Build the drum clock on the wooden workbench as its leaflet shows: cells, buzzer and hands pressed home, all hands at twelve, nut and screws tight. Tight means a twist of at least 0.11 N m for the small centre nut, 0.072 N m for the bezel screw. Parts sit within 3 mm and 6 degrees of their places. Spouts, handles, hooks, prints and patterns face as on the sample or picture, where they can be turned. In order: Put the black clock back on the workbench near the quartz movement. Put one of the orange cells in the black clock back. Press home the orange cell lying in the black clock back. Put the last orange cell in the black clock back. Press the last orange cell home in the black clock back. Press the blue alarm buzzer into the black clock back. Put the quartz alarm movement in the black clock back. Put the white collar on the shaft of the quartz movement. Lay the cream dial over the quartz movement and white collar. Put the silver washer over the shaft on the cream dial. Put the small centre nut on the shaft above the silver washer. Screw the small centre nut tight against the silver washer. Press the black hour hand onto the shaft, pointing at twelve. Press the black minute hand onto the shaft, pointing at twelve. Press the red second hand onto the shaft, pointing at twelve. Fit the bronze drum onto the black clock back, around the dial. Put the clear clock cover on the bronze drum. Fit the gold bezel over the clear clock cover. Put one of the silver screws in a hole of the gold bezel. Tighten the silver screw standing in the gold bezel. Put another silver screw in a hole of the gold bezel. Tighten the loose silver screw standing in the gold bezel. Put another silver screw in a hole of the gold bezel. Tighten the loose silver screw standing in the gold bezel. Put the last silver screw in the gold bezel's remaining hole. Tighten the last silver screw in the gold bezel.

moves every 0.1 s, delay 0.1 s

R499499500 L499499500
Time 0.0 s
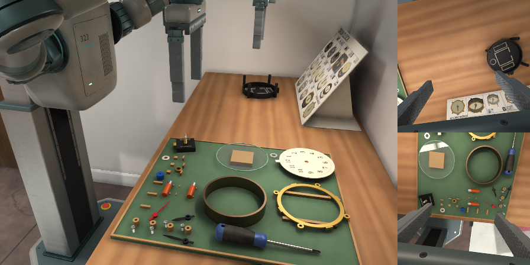C530 R492565411500600500476500403128e442512344 L549567527500600500524500597128e507512600

B500496500
B500485502
B501471503
B501457505
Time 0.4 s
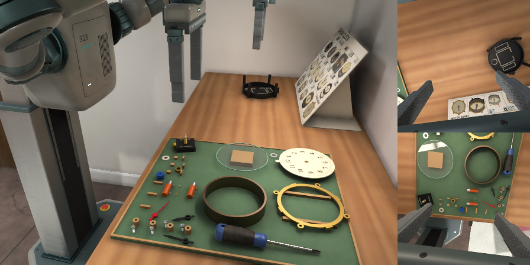C530 R492564409500600500476500403128e442512342 L549568525500600499524501597128e506512598

B502447505
B502441506
B502439506
B502442506
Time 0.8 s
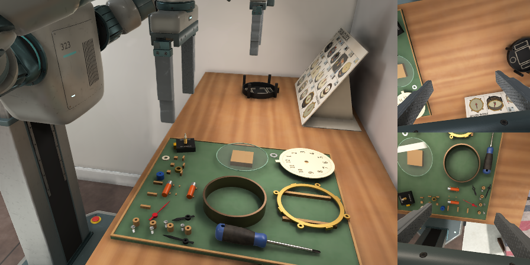C530 R488565386500600500477500403128e440512321 L543567503500600500523500597128e500512578

B502448506
B501457504
B500469503
B500483501
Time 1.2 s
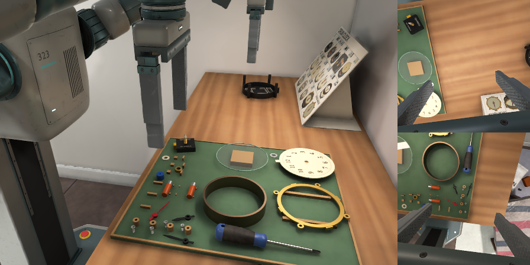C530 R485565367500600501479501402128e438512300 L538567485500600500521500598128e494512558

hold
hold
hold
hold
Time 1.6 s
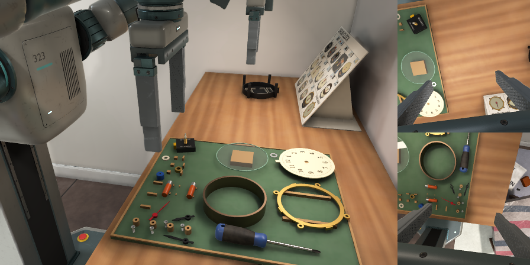C530 R485565366500600500479500402128e438512296 L538567484500600500521500598128e492512555

hold
hold
hold
hold
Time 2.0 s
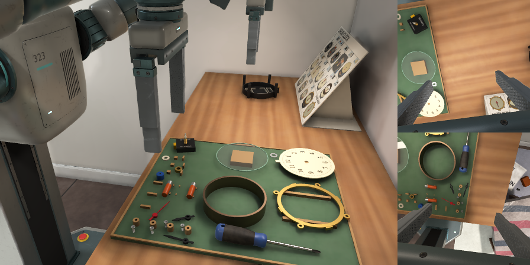C530 R485565365500600500479500402128e437512296 L538567483500600500521500598128e493512554

hold
L499501507500498500460
L500504514500496500460
R499495500 L502510530500491500460
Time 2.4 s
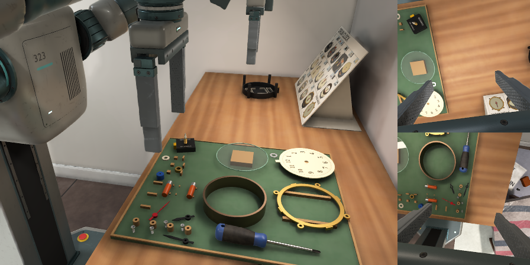C530 R485565365500600500479500402128e437512296 L538567484500600500520500598111e492512555

R499489500 L503516545500487500460
R498476499500503500500 L505521559500483500460e479519537
R497464497500506500500 L505523567500480500467
R492456486500509500500 L505524571500479500500
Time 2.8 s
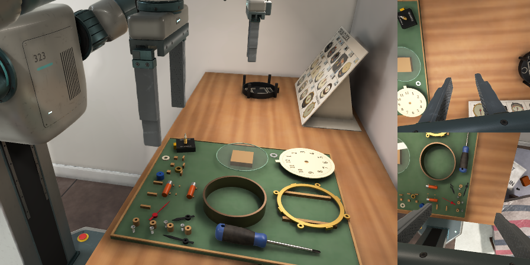C530 R485560365500600500478500403128e437511297 L539573499500600500505500600032e488517563

R488455473500512500500 L506524572500478500500
R481464456500515500500e464494484 L506525572501478500500
R475476442499517500500e450496478 L506525571501479500500
R471488432499518500500e443505473 L505525571501479500500
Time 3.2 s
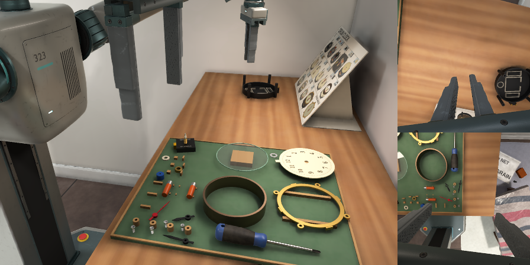C530 R481547356500600501464500407128e431507295 L542581522499600499481501598024e479525576

R469494428499519500500e440509474 L505525571501479500500
R469498427500519500500e442516475 L505525572501478499500
R469499428500519500500e443516479 L506525572501478499500
R469500429500518500500e448519482 L506525572501478499500
